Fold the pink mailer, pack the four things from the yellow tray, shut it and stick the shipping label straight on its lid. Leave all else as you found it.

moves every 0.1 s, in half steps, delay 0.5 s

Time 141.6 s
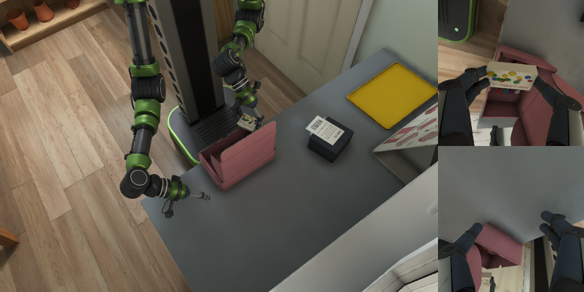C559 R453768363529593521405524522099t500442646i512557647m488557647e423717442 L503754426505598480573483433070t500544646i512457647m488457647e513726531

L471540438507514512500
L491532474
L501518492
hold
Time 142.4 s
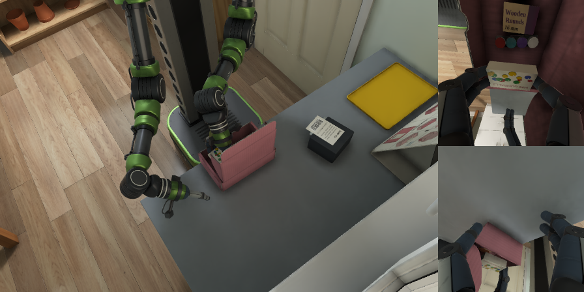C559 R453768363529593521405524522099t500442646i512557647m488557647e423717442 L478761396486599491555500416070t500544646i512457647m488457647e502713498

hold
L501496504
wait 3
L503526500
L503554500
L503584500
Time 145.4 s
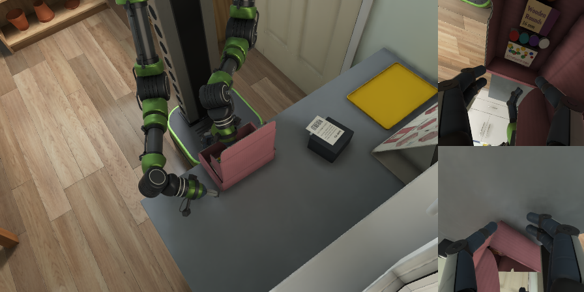C559 R467772366531592523406526524048t500468645i512534646m488533646e427718444 L477755397471595491570514430083t500551646i512451647m488451647e504713497

R516500513 L525408477481370565500
R516500513 L526414475473370562500
R516500513 L527418473468368555500
R514498514 L526422468460366549500
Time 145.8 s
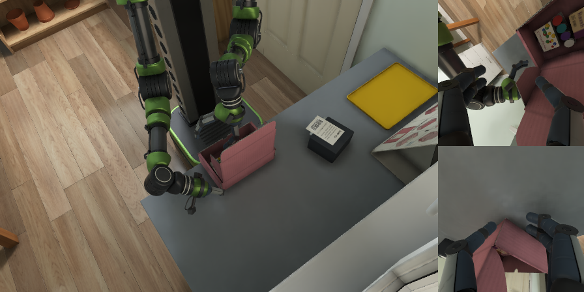C559 R471772368532592523407526524051t500466645i512534647m488533647e428718445 L476728395445576466583553486084t500551646i512450647m488450647e507712494

R514498514 L526426460458366540500
R513498513 L530434439458370530500
R512498511 L535444421463380521500
L537466422473410512500
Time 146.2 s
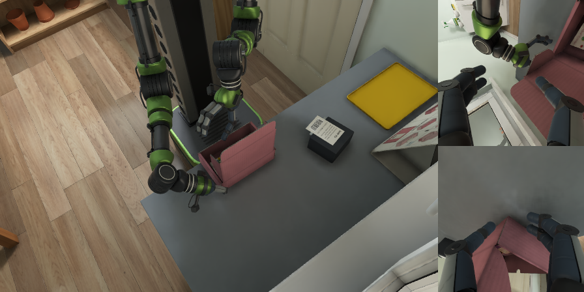C559 R473772369532592523407526524052t500465645i512534647m488534647e429719447 L479714391457556429557578527084t500551646i512450647m488450647e507714499

L534486438484442508500
L524498464
L516500484497488503500
hold
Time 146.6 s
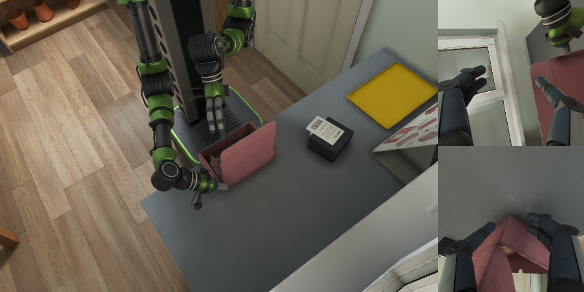C559 R476772371532592523407526524052t500465645i512534647m488534647e430720448 L484702384509533406510594534084t500551646i512450647m488450647e500712498

hold
hold
hold
R498498507 L502516499509500505500t500495500i500505500m500504500
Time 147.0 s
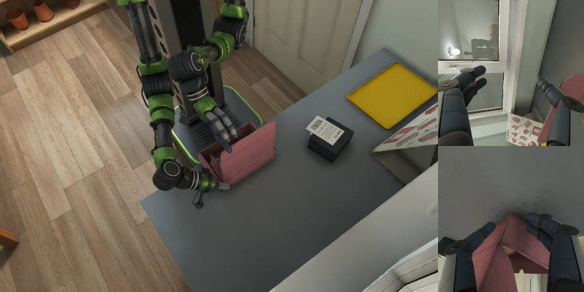C559 R477773372532592523407526524053t500465645i512534647m488534647e430720449 L491697372551522417489597520084t500551646i512450647m488450647e493703487

R496498514 L503530497517500511500
R493498519 L497538505519500513500i500505500m500504500
R491498521 L490534516515500511500t500495500i500505500m500505500
L480526532511500507500t500495500i500504500
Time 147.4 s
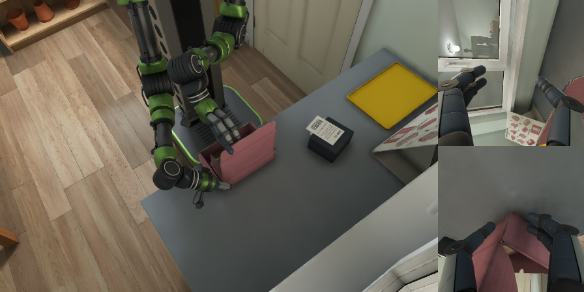C559 R477772372532592523407526524053t500465645i512534647m488534647e430720449 L492697371553522418488598519084t500551646i512450647m488450647e493703486

L473520543t500500499i500501500m500500499
R500498506 L472520547t500495500i500507500m500506500
L472526547t500504500i500501500m500502500
L475534545
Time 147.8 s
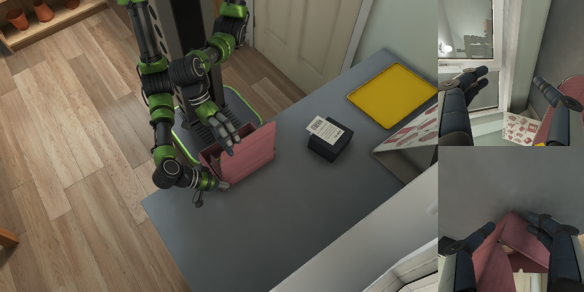C559 R476772373532592523407526524053t500465645i512534647m488534647e430720450 L492700370552530420484595525076t500547646i512455647m488454647e494701485

L477540541t500511501
L478552536t500514501i500499500
L482564531t500519501
L485574528t500524501
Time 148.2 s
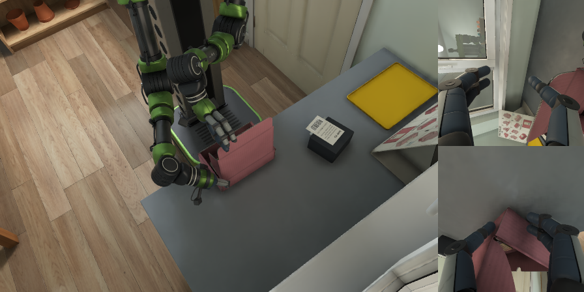C559 R475772375532592523407526524053t500465645i512534647m488534647e429721452 L489703374551535421481594529064t500538645i512458647m488456646e493703487

R500502500503500500500 L486576524t500527501
L483556530t500518499
L478544539
L478534542t500507500
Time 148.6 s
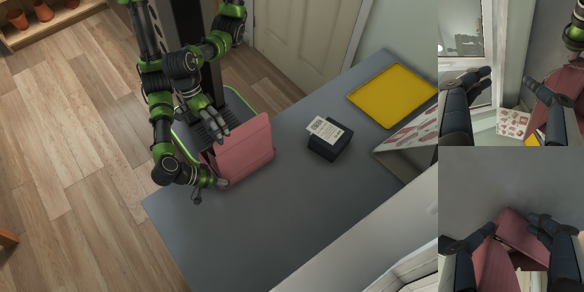C559 R475772375532592523407526524053t500464645i512534647m488534647e429721452 L484707382551535421480594529051t500528644i512459647m488459647e492706492

L481526537t500505500
R501498502 L488518523t500503500
Lt500503500
Lt500502500
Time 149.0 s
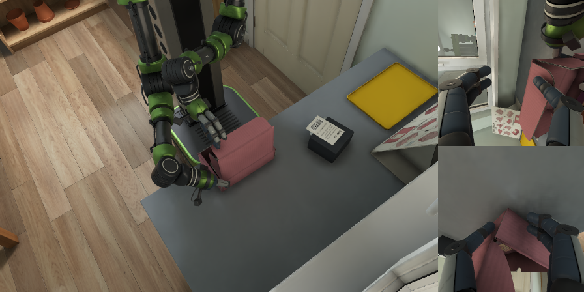C559 R475773375532592524407526525053t500464645i512534647m488534647e429721452 L481718386551536422481593530072t500548645i512459647m488459647e493710497

Lt500502500
Lt500502500
Lt500502500
Lt500502501
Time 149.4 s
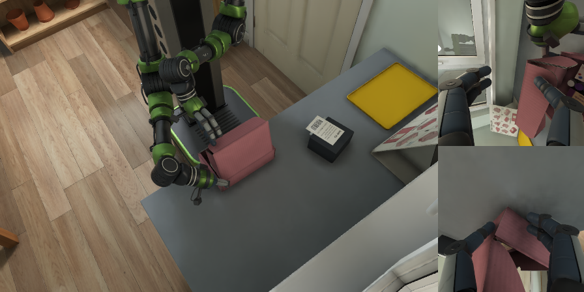C559 R475772375532592524407526525053t500464645i512534647m488534647e429721452 L478721391551535422481594530072t500548645i512459647m488459647e493713502

hold
hold
L507502502502516514500t500504500
L514504498504532533500
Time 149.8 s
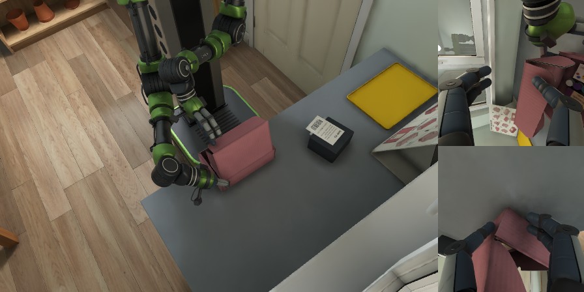C559 R475772375532592524407526525053t500464645i512534647m488534647e429721452 L478722392551535422481594530068t500545645i512459647m488459647e492713502

L525506495510538559500
L532508494517534580500
L535512492524516594500t500506500
L535516492531498599500
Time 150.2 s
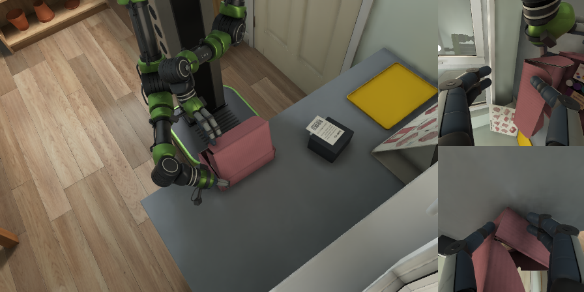C559 R475772375532592524407526525053t500464645i512534647m488534647e429721452 L478722392551535422481594530066t500542646i512459647m488459647e492713502

L533522493535484601500t500507500
L530526498537474600500
L525528508529460591500
L517528520520450574500
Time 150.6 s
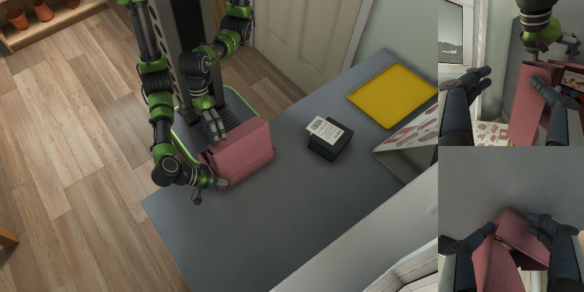C559 R476772375532592524407526525053t500464645i512534647m488534647e429721452 L480723391527549417463585539064t500541646i512459647m488459647e500716504

L500532534511452548500t500501500
L485536544504464523500
L473544549497478497500t500499500
L470550548493486480500t500498500
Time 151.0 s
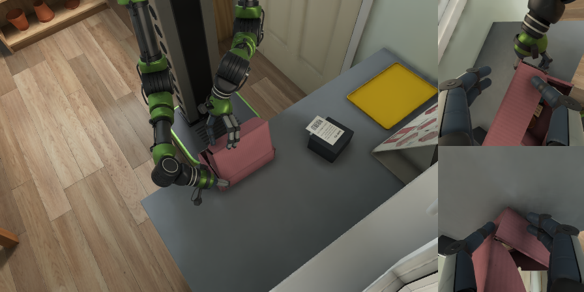C559 R475772375532592524407526525053t500464645i512534647m488534647e429721452 L484727390497570428425545547068t500544646i512459647m488459647e510715500

L469552547492488465500t500494500i500505500m500506500
L470554546491486461500t500485499i500511499m500513499
L472556544491482458500t500477497i500517498m500519498
L474558540492480457500t500483497i500511498m500515498
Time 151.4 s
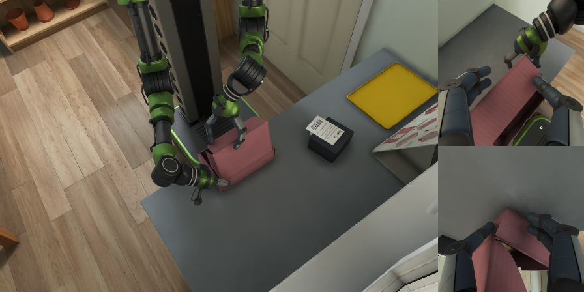C559 R476772375532592524407526525053t500464645i512534647m488534647e429721452 L485732394490574433405514529070t500546646i512459647m488459647e514719507

L479552531494478461500t500487498i500509499m500515498
L484544521494478468500t500493499i500504500
L490528513495482478500t500496501i500501501m500511499
Lt500499501i500498501m500508499
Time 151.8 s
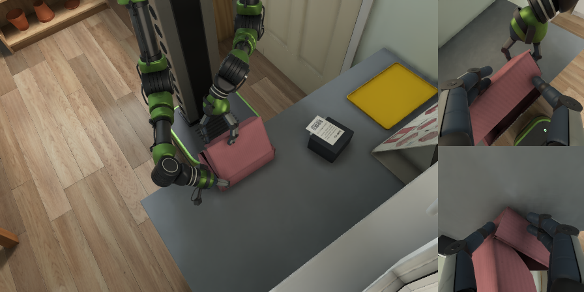C559 R475772375532592524407526525053t500464645i512534647m488534647e429721452 L481739400503572431406525522068t500545645i512461647m488458647e511722516

Lt500500501i500497501m500506500
Rt500502501 Lt500501501m500504500
Lt500501500i500497500
Lt500501500i500498500m500503499
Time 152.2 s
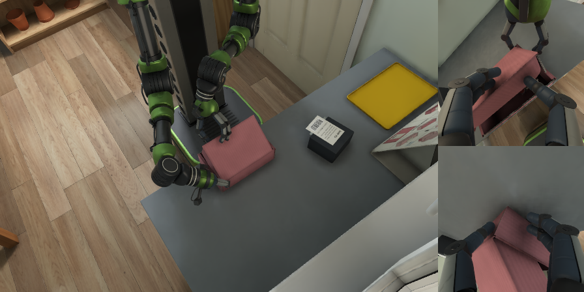C559 R475772375532592524407526525054t500464645i512534647m488534647e429721452 L477748406528566430413548510041t500530644i512476645m488467646e507723521

Rt500502500 L498504501499496498500t500501500m500502499
L495512504499490493500t500501500i500499500
Rt500502499 L492522506499482493500m500502500
L489534509499474493500t500501501
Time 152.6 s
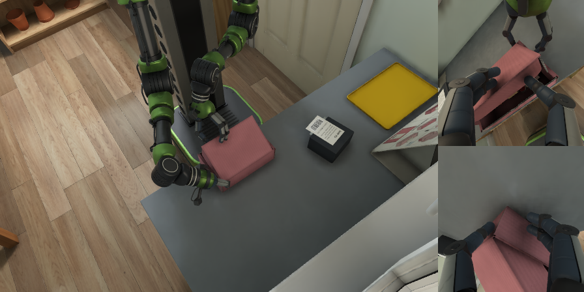C559 R476772375532592524407526525054t500464645i512534647m488534647e429721452 L477750407534564431415552506042t500531645i512474646m488469647e506723522

L492538512499474498500m500502500
L493536514498478507500
L497526513499486511500
Rt500503499 L499516511498492510500i500499501
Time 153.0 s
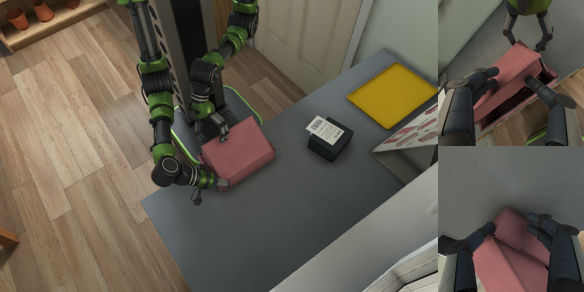C559 R476772375532592524407526525053t500464646i512534647m488534647e429721452 L477750407535563431415553505045t500533645i512472646m488469647e506723522

hold
hold
L501500502
Rt500502500
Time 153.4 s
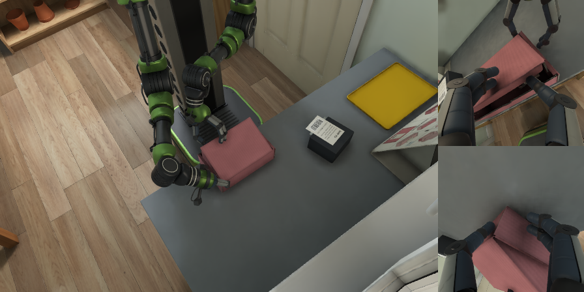C559 R475772375532592524407526525054t500464646i512534647m488534647e429721452 L475756409546562437417555494048t500535646i512472646m488468647e504723521

hold
L501500504500506506500
L496500508498514510500
L495500512496522514500
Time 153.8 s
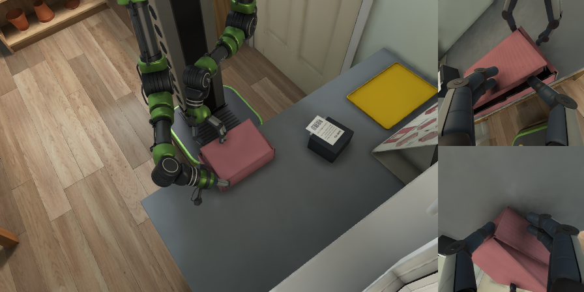C559 R476772375532592524407526525053t500464645i512534647m488534647e429721452 L475758410545564438415552492051t500537646i512471647m488467647e505723522

Rt500503500 L494502515496526517500
L501508517495516528500
L508512516493502542500
L514518517491484552500t500502500i500494500m500498500
Rt500499500 L517520517491474552500t500508500i500488500m500490500
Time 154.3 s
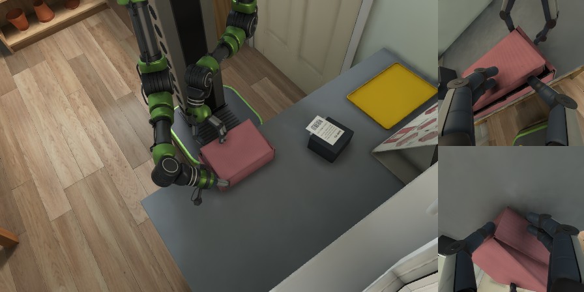C559 R476772375532592524407526525053t500464645i512534647m488534647e429721452 L474758410541565436413550495051t500537646i512471647m488466647e505724523

L516522516492476546500m500488499
L510522512494486539500m500489499
Rt500499500 L508518509496494527500m500493499
hold
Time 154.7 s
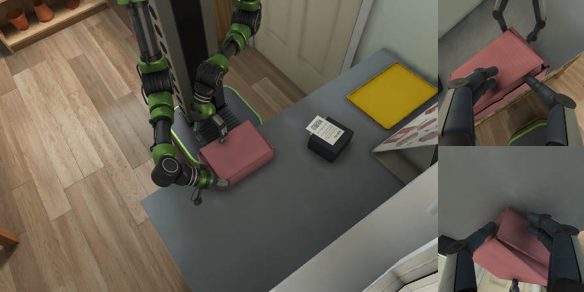C559 R475772375532592524407526525051t500466645i512534647m488534647e429721452 L474759412525568431406535501048t500534646i512471647m488468647e510725529

hold
hold
Lm500499501
hold
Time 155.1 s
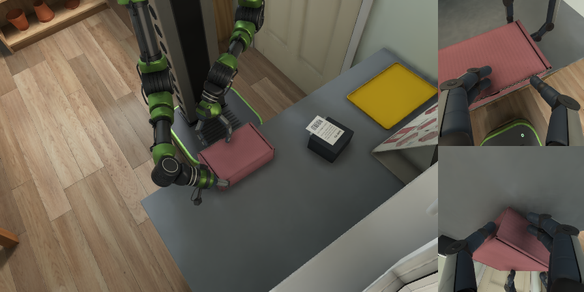C559 R475772375532592524407526525052t500466645i512534647m488534647e429721452 L476763414516570431401511489066t500542646i512460647m488457646e513726536

R503490497498498501500 L502496506t500492500i500508500m500508501
R505476488497496503500 L503478510502500499500t500488500i500512500m500512501
R508464475486484509500 L518458519507506489500t500488500i500512500m500512501
R512456461472462516500 L543434527512514477500t500488500i500512500m500512500
R508448472457442523500 L578436534519520461500t500494500i500506500m500512500
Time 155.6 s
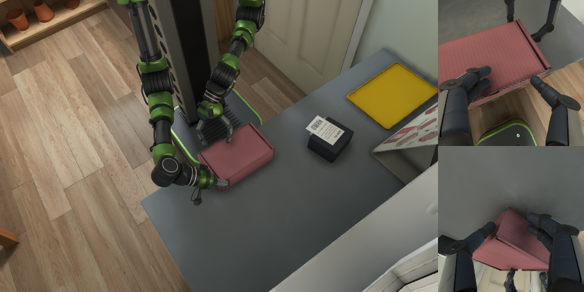C559 R475772375532592524407526525052t500465645i512534647m488534647e429721452 L476763414513570430401508489067t500542646i512459647m488457646e514727537

R499440498445428525500 L609452537525524445500t500494500i500506500m500506500
R489434527443424522500 L630474540527526436500i500504500m500506500
R483432543448424515500 L641490541526526431500t500496499i500503499m500502499
R482440541456432510500 L644502544523524428500t500489497i500508498m500508498
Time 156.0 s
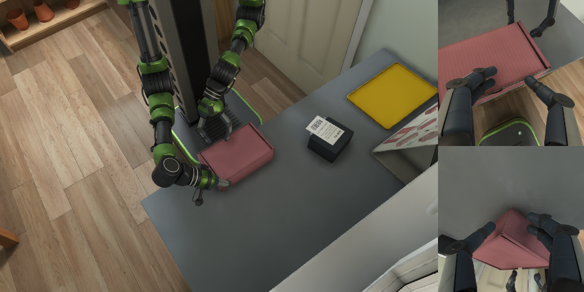C559 R476769372528593522405524519052t500465645i512534647m488534647e430720450 L478759416514571431401511491045t500530646i512470647m488467647e514727538

R486454533468442509500 L645512545521520425500t500499500i500501500m500502500
R490470522480460507500 L644520547515518425500
R495484512490476503500 L645524548510514424500
L643530550502512425500
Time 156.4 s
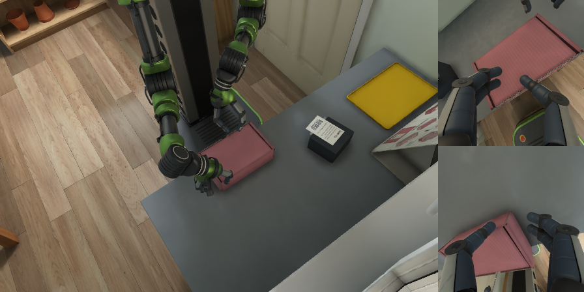C559 R476762370513599504402513483052t500465645i512535647m488534647e432720449 L492753421524574437406534504031t500524646i512477647m488475647e515727537

L645532551495508426500t500501500
L646538547489506431500
L648544540483504436500
L633544525483502449500
